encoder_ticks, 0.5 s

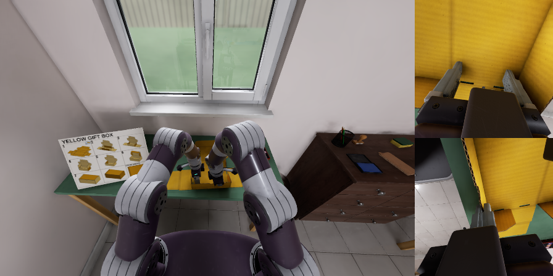R joints -27 44 -2 115 -22 27 -47, 402 -54 807, 3 -17 -98, 100 8 2, 3. L joints -14 42 25 86 8 26 -78, 468 73 756, 1 -6 -100, -100 -8 0, 80. Torso joints 631. Base. Camera 21 2 1512, 72 2 -69, 3 -100 0
1737,2547,2030,3361,1800,2353,1509,3,1889,2523,2335,3026,2139,2343,1157,80,631,0,0,2048

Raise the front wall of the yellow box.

1739,2559,2032,3354,1815,2356,1500,0,1900,2522,2311,3001,2133,2392,1150,80,630,0,0,2048
